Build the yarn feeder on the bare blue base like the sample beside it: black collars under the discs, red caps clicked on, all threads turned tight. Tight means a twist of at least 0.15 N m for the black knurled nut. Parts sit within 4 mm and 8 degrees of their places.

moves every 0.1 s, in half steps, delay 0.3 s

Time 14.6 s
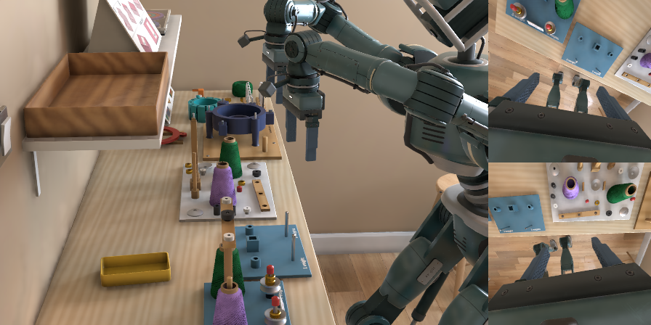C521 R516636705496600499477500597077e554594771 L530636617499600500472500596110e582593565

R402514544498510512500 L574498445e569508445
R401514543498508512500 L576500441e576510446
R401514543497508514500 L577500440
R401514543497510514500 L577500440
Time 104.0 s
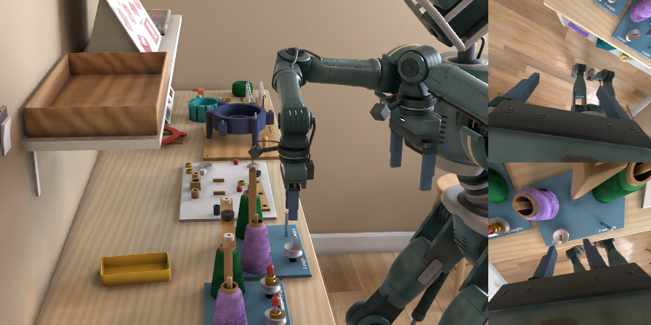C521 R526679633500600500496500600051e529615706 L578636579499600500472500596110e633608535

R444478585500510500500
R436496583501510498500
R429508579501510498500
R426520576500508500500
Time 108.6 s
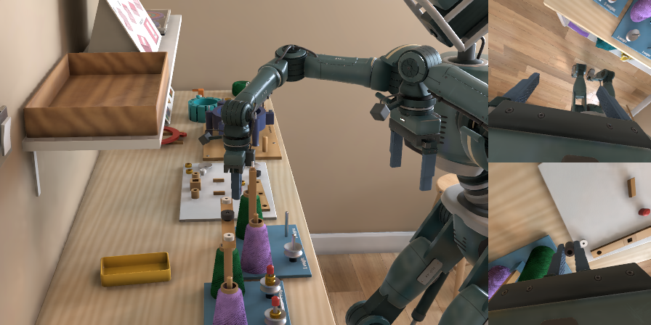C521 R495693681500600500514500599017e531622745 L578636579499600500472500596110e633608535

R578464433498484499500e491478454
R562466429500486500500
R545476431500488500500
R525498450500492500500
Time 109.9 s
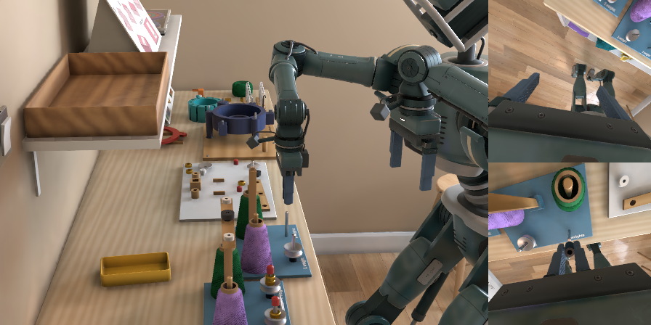C521 R526684655500600499492501600017e528615729 L578636579499600500472500596110e633609535

R498510499
R496520498
R498524499
R500522500
R500520500
R500518500
R500510500
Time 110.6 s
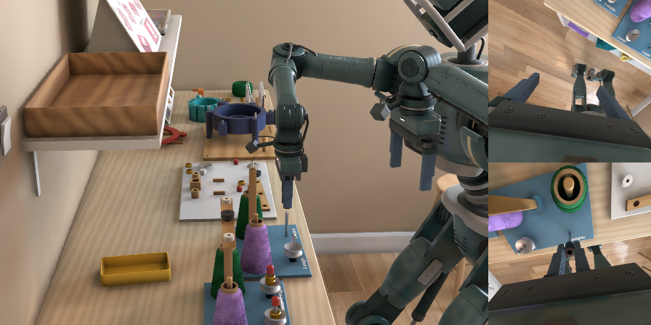C521 R525687655500600500492500600017e528617729 L578636579499600500472500596110e633609535

R500504500
hold
hold
R500518500
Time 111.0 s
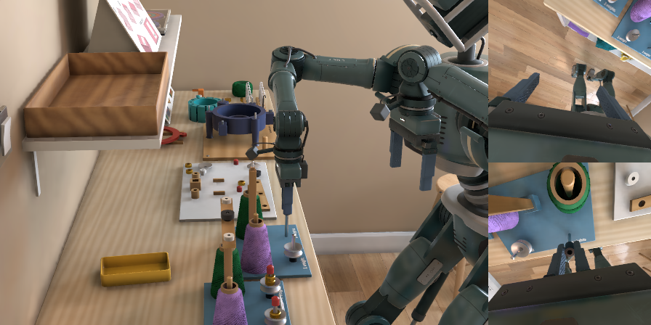C521 R526691655500600499492501600017e528619729 L578636579499600500472500596110e633609535

R500538500
R498554499
R498558499
R500548500
R500534500
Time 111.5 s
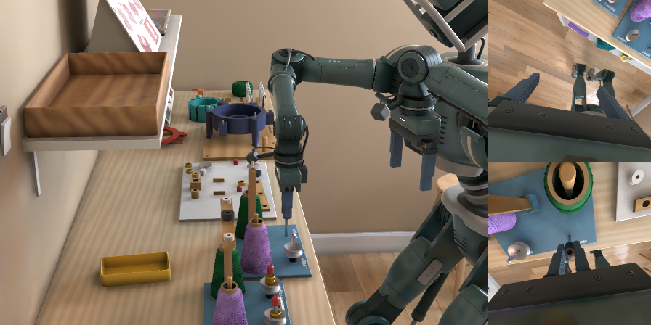C521 R526695655500600500492500600017e527621728 L578636579499600500472500596110e633609535

R500518500
R500508500500500500512
hold
hold
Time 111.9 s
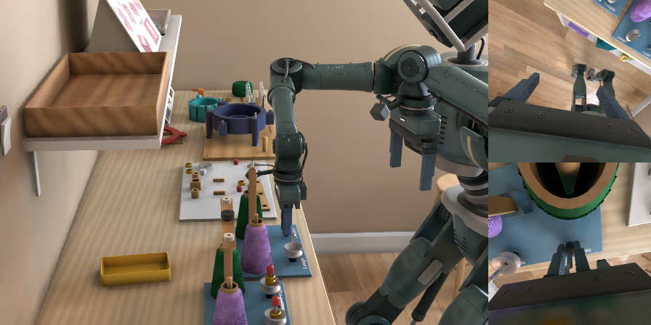C521 R525704654500600500492500600017e527627727 L578636579499600500472500596110e633609535

hold
R500496500
R500476500e500480500 Le500498500
R500450500
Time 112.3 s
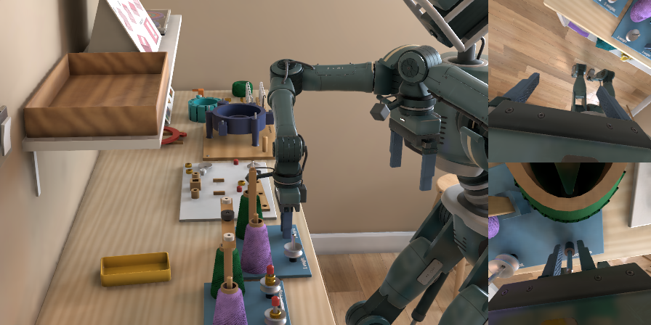C521 R525706654500600500492500600029e527627726 L578636579499600500472500596110e633609535

R500424504
R499410513500504500500
R493420542500510500500
R488442571500516500526
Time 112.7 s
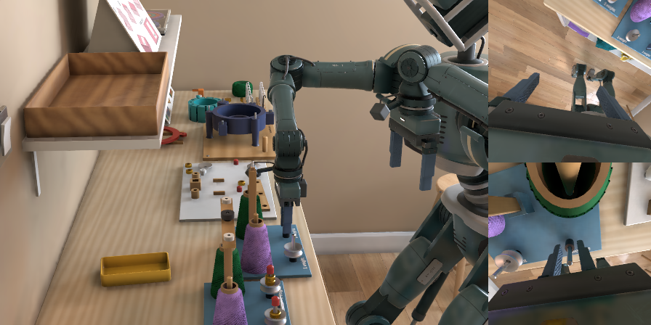C521 R525701654500600500492500600029e527623727 L578636579499600500472500596110e633608535

R486468595500520500500
R485486606501522498500
R484502608501522498500e538502596
R481508608500522500500e546500594
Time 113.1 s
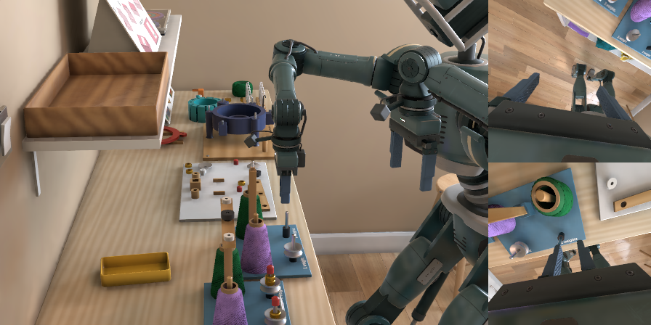C521 R524684663500600499499501600031e530616737 L578636579499600500472500596110e633608535

R483514609502522501500
R484514608503522499500
R485516606501522498500
R484516608500522500500
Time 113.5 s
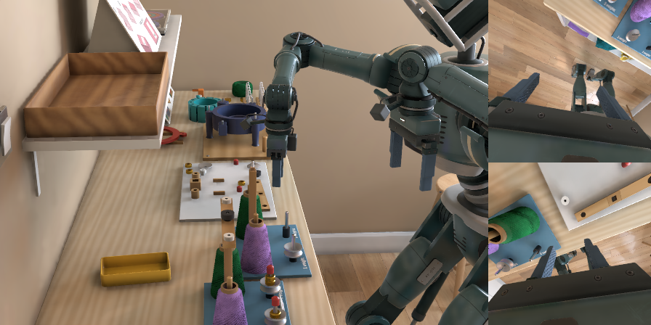C521 R520684686500600499516501599055e538615759 L578636579499600500472500596110e633609535

R483516609500522500500
R483516609500522500500
R482514607502522501500
R483514605503522499500
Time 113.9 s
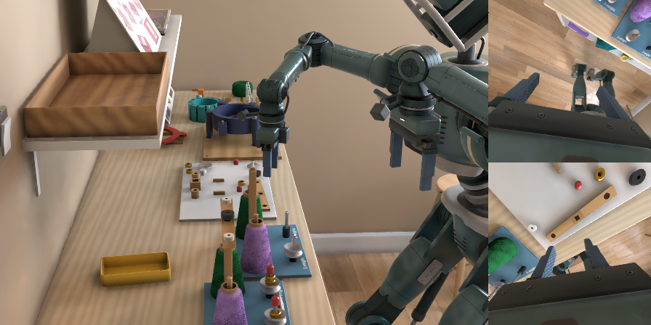C521 R517687709500600499532501595055e550619776 L578636579499600500472500596110e633609535

R484514608501524498500
R484516608500524500500
R484516608500522500500
R483516605502522501500
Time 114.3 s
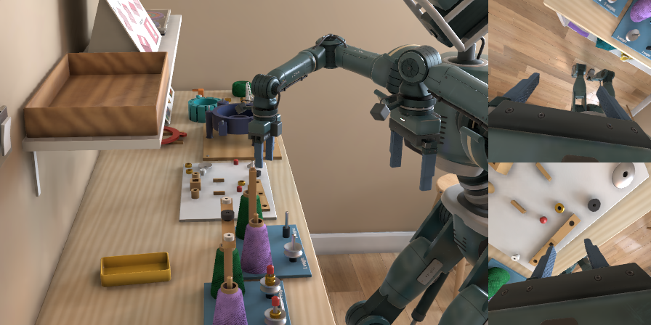C521 R513690732500600500547500588055e564624787 L578636579499600500472500596110e633609535

R483520600502520501500
R485526590500518500500
R491530561500512500500
R494532531
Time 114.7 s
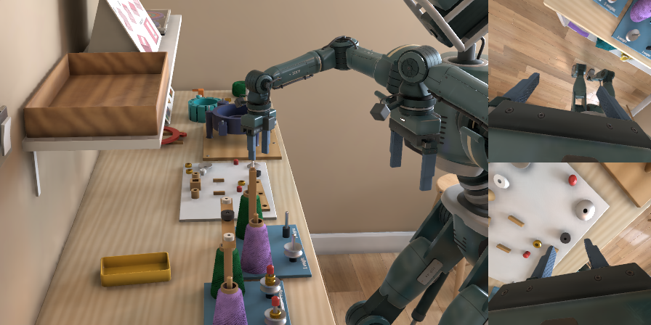C521 R509693755500600499561500579055e574626792 L578636579499600500472500596110e633609535

R499522511
R499510502
hold
hold
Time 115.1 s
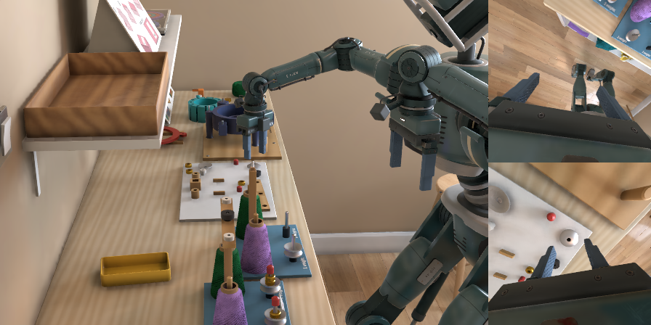C521 R507699769500600499568500573055e577627793 L578636579499600500472500596110e633609535

hold
hold
hold
R500502500
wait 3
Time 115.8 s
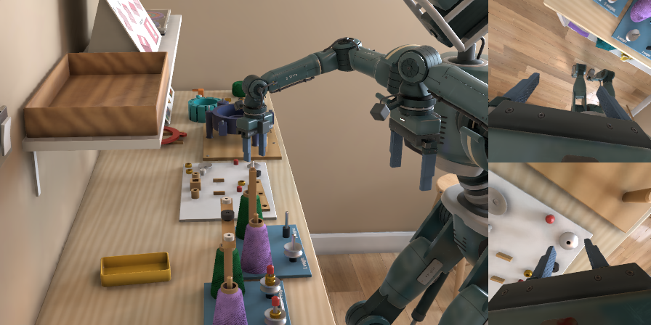C521 R507701769500600500568500573055e576627793 L578636579499600500472500596110e633609535

R499514497
R497528496
R496530498
R498524499
